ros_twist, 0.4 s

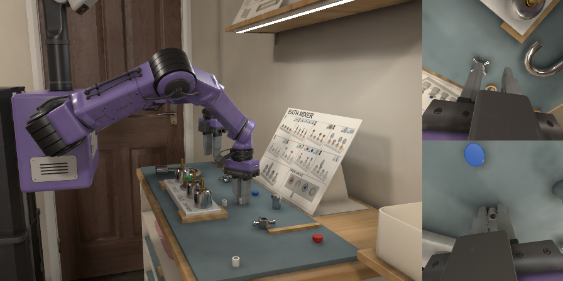R 550 -110 27, 0 0 -100, 63 -78 0, 17. L 513 116 124, 0 0 -100, -49 87 0, 35. Base. Camera 226 -1140 395, 22 96 -17, 98 -22 -1

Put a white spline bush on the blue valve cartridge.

right_twist: {linear: {x: -0.005, y: 0.003, z: 0.032}, angular: {x: 0.00, y: 0.00, z: 0.00}}
right_gripper: {position: 0.000}
left_twist: {linear: {x: 0.000, y: 0.000, z: 0.000}, angular: {x: 0.00, y: 0.00, z: 0.00}}
left_gripper: {position: 0.035}
cmd_vel: {linear: {x: 0.000, y: 0.000}, angular: {z: 0.000}}
